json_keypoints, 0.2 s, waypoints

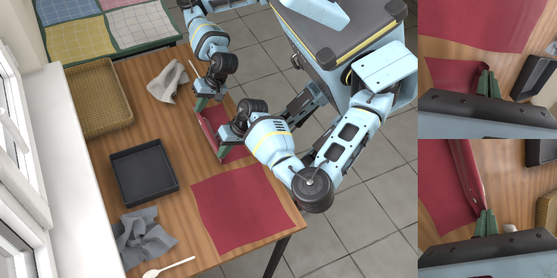R 449 -106 44, 45 0 -89, 89 -2 45, 2. L 452 101 42, 45 -1 -89, 89 -2 45, 2. Base. Camera 769 722 1148, -23 -52 -83, -92 40 0
{"right": {"points": [394.6, -106.2, 150.6, 439.1, -105.8, 38.6, 458.5, -106.3, 48.4]}, "left": {"points": [398.4, 101.9, 149.4, 462.3, 100.6, 47.3, 442.3, 100.9, 37.2]}, "base": [0.0, 0.0, 0.000]}

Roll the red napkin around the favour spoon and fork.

{"right": {"points": [351.1, -105.2, 137.9, 416.6, -105.5, 36.7, 434.3, -105.9, 50.7]}, "left": {"points": [354.9, 102.0, 135.4, 438.7, 101.7, 48.7, 420.5, 102.0, 34.3]}, "base": [0.5, 0.4, 0.000]}
